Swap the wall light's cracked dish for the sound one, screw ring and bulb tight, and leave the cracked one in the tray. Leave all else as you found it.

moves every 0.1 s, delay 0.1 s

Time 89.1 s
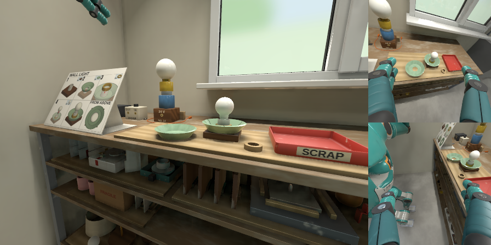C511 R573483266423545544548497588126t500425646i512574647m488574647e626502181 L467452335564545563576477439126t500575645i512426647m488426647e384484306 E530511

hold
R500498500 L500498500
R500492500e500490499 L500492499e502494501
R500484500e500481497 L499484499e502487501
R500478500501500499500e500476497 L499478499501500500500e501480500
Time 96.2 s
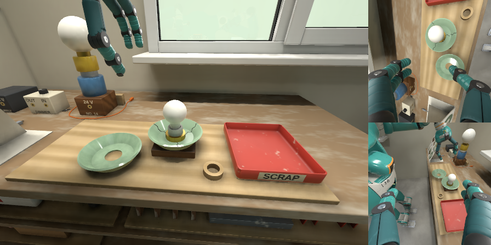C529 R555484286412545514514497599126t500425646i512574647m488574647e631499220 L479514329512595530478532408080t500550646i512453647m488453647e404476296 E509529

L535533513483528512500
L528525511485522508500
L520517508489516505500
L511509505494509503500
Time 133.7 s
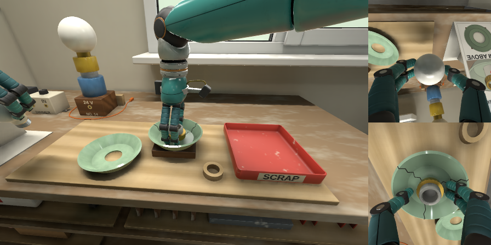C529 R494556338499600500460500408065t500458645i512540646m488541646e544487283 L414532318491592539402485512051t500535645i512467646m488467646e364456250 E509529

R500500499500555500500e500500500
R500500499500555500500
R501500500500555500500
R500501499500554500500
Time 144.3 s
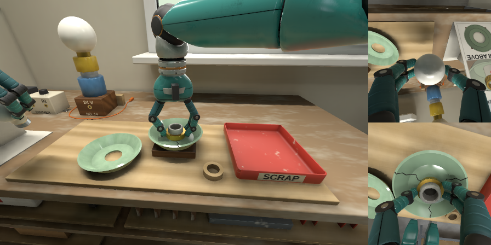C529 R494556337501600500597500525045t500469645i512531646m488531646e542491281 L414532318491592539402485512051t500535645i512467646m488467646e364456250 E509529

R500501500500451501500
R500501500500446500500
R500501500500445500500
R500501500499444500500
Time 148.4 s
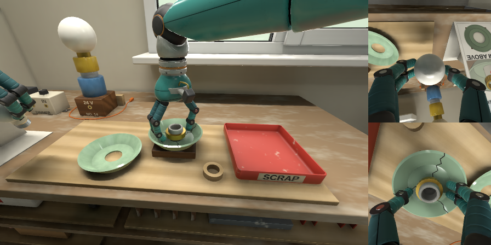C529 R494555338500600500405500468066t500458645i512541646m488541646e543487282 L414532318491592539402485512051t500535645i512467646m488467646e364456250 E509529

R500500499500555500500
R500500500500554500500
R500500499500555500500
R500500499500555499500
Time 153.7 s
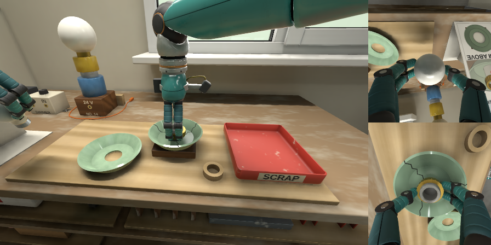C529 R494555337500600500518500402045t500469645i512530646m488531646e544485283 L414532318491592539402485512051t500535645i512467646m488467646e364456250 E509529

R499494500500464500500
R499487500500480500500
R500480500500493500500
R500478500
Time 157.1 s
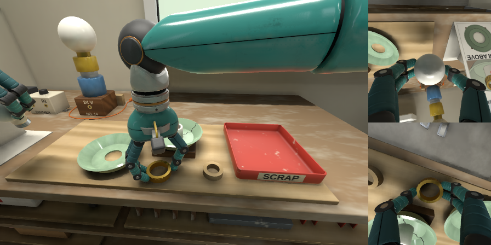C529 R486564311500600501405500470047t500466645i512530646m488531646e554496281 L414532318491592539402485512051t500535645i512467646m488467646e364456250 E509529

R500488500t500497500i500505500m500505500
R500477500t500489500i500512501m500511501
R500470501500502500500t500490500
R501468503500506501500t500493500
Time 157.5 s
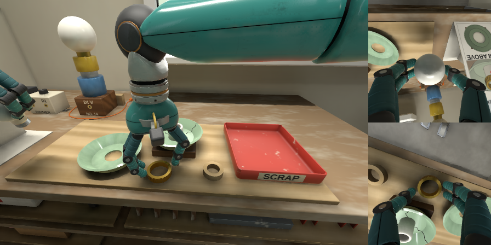C529 R486557311500600501405500470062t500460646i512538647m488539647e555492282 L414532318491592539402485512051t500535645i512467646m488467646e364456250 E509529

R503475508501521502500m500503500
R504485512503537504500e509496501
R504493515503544506500e511502499
R504497516502545508500e510507497
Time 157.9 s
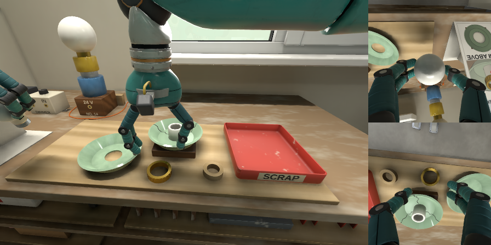C529 R487547315496600505401496509071t500455645i512543647m488543647e559490283 L414532318491592539402485512051t500535645i512467646m488467646e364456250 E509529

R505500516501546508500e510510496
R505500516500546509500e509510496
R505500515499546510500
R505499515499545510500i500501500
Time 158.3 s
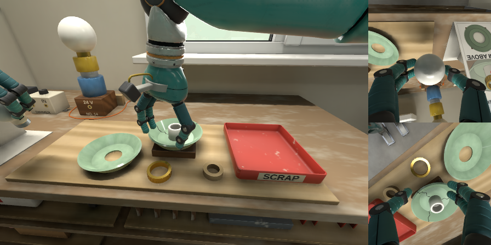C529 R489547323488599511431484571071t500455645i512543647m488544647e562495281 L414532318491592539402485512051t500535645i512467646m488467646e364456250 E509529

R505500515498545511500
R505499516497546512500
R505499516496545513500
R504500515496544513500
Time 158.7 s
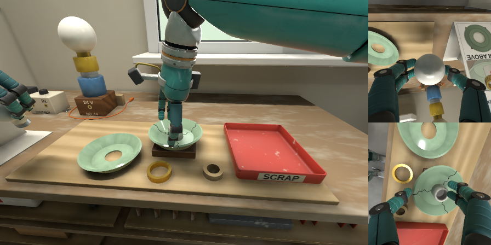C529 R491547330481597517495481598071t500455645i512544647m488544647e565501278 L414532318491592539402485512051t500535645i512467646m488468646e364456250 E509529

R504500515495543513500
R504499514495539513500e502510495
R503499512495531511500
R503500509496522509500
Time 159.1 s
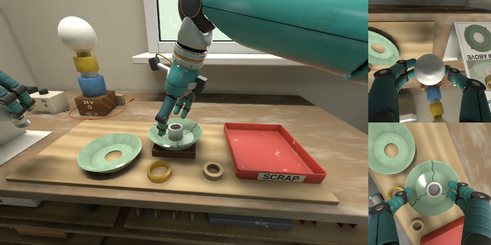C529 R493546336474594524556494583071t500455645i512544647m488544647e565506276 L414532318491592539402485512051t500535645i512467646m488468646e364456250 E509529

R501501504498512505500
R500500501500504501500
hold
hold
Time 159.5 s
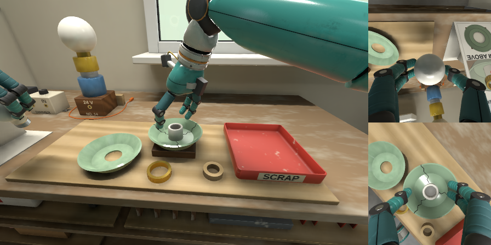C529 R493546338472593525568500573071t500455645i512544647m488544647e565507275 L414532318491592539402485512051t500535645i512467646m488468646e364456250 E509529

Rt500496500i500503500m500504500
Rt500481500i500518500m500519500
Rt500462493i500539493m500539493
Rt500453485i500547487m500546487
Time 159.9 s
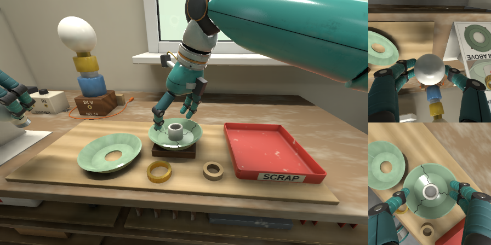C529 R493546338473593525568500574105t500438645i512560647m488560647e565507275 L414532318491592539402485512051t500535645i512467646m488468646e364456250 E509529

Rt500461481i500541482m500541482
Ri500526485m500526485
Rt500489492m500513491
Rt500491493i500505496
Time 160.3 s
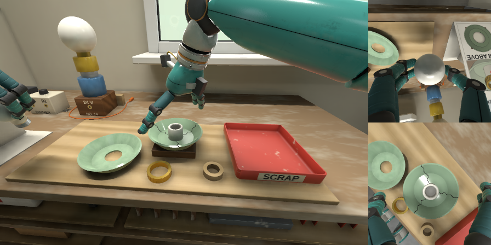C529 R493546338473593525568500574126t500405632i512601630m488601630e565507275 L414532318491592539402485512051t500535645i512467646m488468646e364456250 E509529

Rt500494494
Rt500498497
Rt500504504i500494504m500494504
Rt500505504
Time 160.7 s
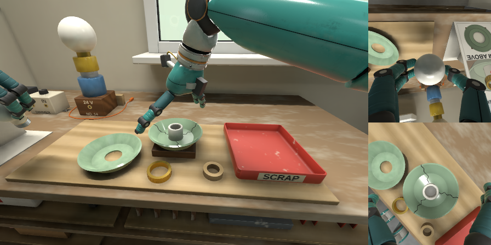C529 R493546338473593525568500574126t500399627i512600630m488601629e565507275 L414532318491592539402485512051t500535645i512467646m488468646e364456250 E509529

Rt500505504i500494503
Rt500506505i500495503m500495503
Rt500502501i500500501m500499500
Rt500507505i500496503m500495504
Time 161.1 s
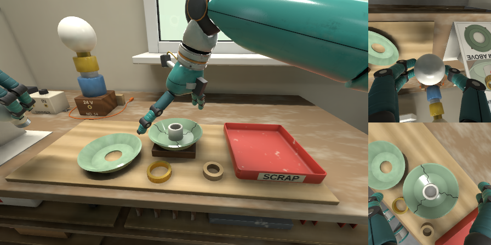C529 R493546338473593525568500574126t500406632i512594634m488595633e565507275 L414532318491592539402485512051t500535645i512467646m488468646e364456250 E509529

Rt500501501i500499501m500500501
Rt500507504i500493503m500495503
Rt500512506i500490505m500490505
Rt500499499i500500499m500500499
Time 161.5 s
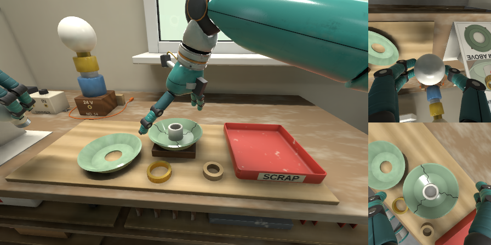C529 R493546338473593525568500574126t500412636i512588637m488590637e565507275 L414532318491592539402485512051t500535645i512467646m488468646e364456250 E509529

Rm500502498
Rt500492496
hold
hold
R500507500
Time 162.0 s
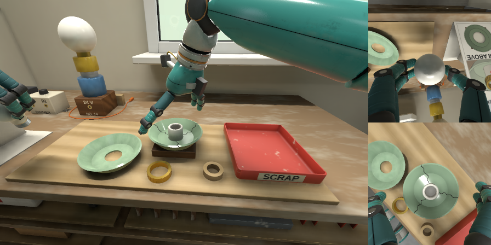C529 R493546338473593525568500574126t500407633i512591635m488592635e565507275 L414532318491592539402485512051t500535645i512467646m488468646e364456250 E509529

R501515500
R501520500 Lt500482496i500514497
R500520501
R500518501
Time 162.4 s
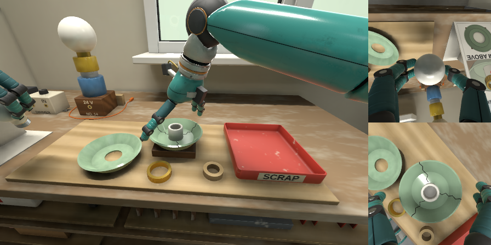C529 R494553338473593525568500574126t500407633i512591635m488592635e564510274 L414532318491592539402485512051t500535645i512467646m488467646e364456250 E509529

R500515500
R500508500
hold
R500500500
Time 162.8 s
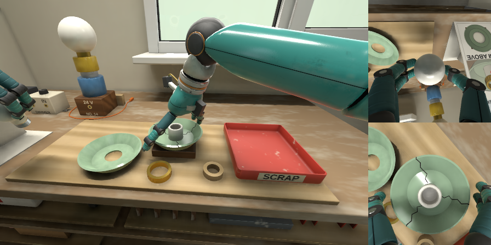C529 R493558338473593525568500574126t500407633i512591635m488592635e564512273 L414532318491592539402485512051t500535645i512467646m488467646e364456250 E509529

hold
Rt500503503i500496503m500496503
Rt500511508i500489508m500488508
Rt500512508i500489508m500488508
Rt500513508i500489507m500489507
Rt500511506i500489506m500490506
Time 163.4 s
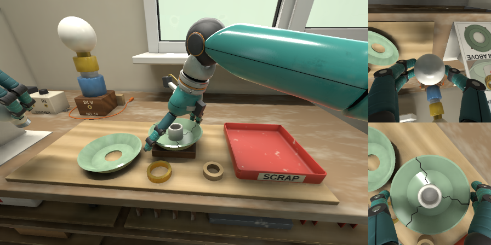C529 R493558338473593525568500574126t500417641i512583641m488582641e564512273 L414532318491592539402485512051t500535645i512467646m488467646e364456250 E509529

Rt500509504i500489504m500502499
Rt500497499i500502500m500501500
Rt500502500i500499500m500496501
Rt500506503i500496502m500491504
Rt500511504i500491503m500489504
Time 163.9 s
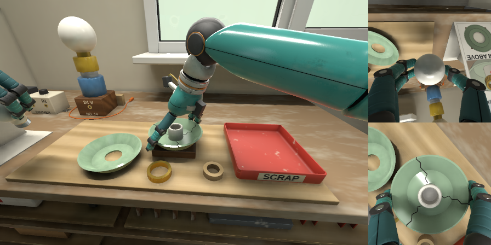C529 R494558338473593525568500574126t500421643i512577644m488579643e564512273 L414532318491592539402485512051t500535645i512467646m488467646e364456250 E509529

Rt500510504
R500500500t500512504i500491503m500491504
R500496500
R500491500
R500486501m500490504
R500484500
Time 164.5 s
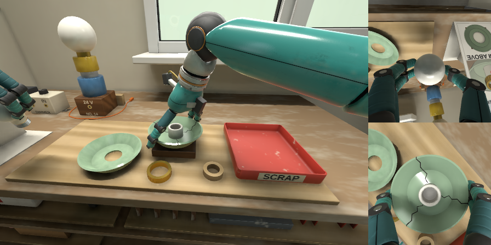C529 R494555338473593525568500574126t500422643i512577644m488579643e564511273 L414532318491592539402485512051t500535645i512467646m488467646e364456250 E509529

R500481500
R500481500
R500483500
R500484500e503491505
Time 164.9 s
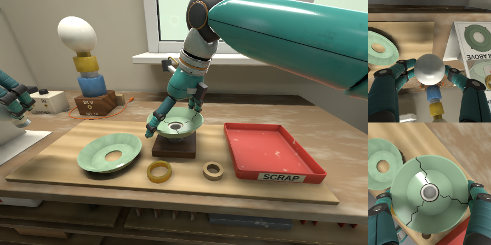C529 R494547338473593525568500574126t500422643i512577644m488579643e565508275 L414532318491592539402485512051t500535645i512467646m488467646e364456250 E509529

R500490500e502493503
R500497500e501498501
hold
hold
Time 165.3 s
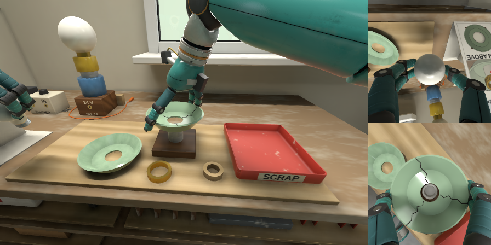C529 R493545338473593525568500574126t500422643i512577644m488579643e565506276 L414532317491592539402485512051t500535645i512467646m488467646e364456250 E509529

R513499499
R526500496
R538501494
R545501493500499500500
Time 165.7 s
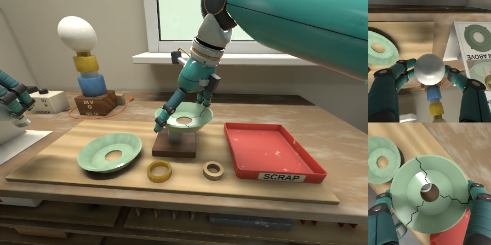C529 R504544337473593526568500574126t500422643i512577644m488579643e574508273 L414532318491592539402485512051t500535645i512467646m488467646e364456250 E509529

R550501493
R550501493
R551501492e538499481
R550501492499499500500e537496480
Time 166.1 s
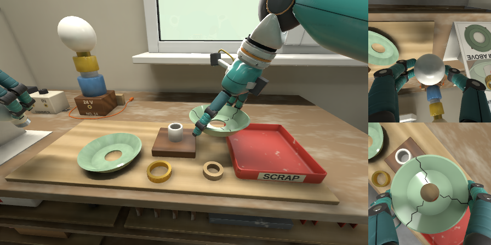C529 R526545334473593526567499574126t500422643i512577644m488579643e591510265 L414532318491592539402485512051t500535645i512467646m488467646e364456250 E509529

R550500493t500511505i500493503m500492504
R548504493
R541513494
R530523496
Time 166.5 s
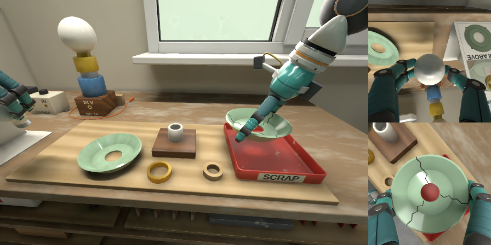C529 R547548331472593525566500575126t500422643i512578644m488580643e604510256 L414532318491592539402485512051t500535645i512467646m488467646e364456250 E509529

R515529498
R506530499
R500524499
R500516500
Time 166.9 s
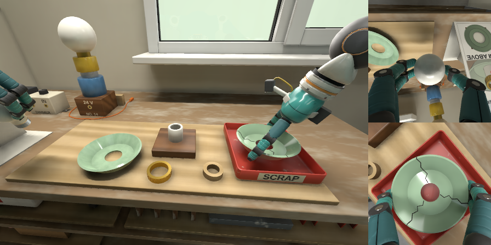C529 R551560330472593525566500575126t500422643i512578644m488580643e605514251 L414532318491592539402485512051t500535645i512467646m488467646e364456250 E509529

R499508500
hold
hold
Rt500508503i500494503m500492503
R500500500t500503501i500498501m500497501
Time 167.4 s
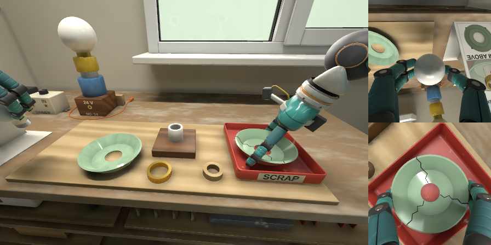C529 R551562330472593525566500575126t500421643i512579644m488580643e604515251 L414532318491592539402485512051t500535645i512467646m488467646e364456250 E509529

R500499500t500499500i500501500m500501500
R500497500t500498499i500502499m500502499
R500487500t500497498i500503498m500503498
R500476500t500496497i500504497m500504497
R497468500t500490493i500509493m500508494
